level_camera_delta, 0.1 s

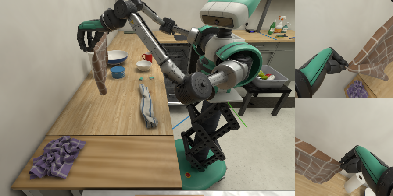R -232 190 949, -41 90 -13, -91 -41 0, 0, tips 13 40 125, 22 49 125, 4 51 127, -12 47 121, -28 49 109. L -230 187 621, -40 91 10, 85 41 -32, 0, tips 8 -44 124, 22 -47 125, 3 -54 128, -12 -47 122, -28 -49 109. Base. Camera 1557, -1 57 82, 100 1 0

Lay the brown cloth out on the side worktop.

R556556501500500501500t504523491i497489496m501491496l500500500 L555557498500500501500t509477491i497511494m502510494r500500500l500500500 B500500500
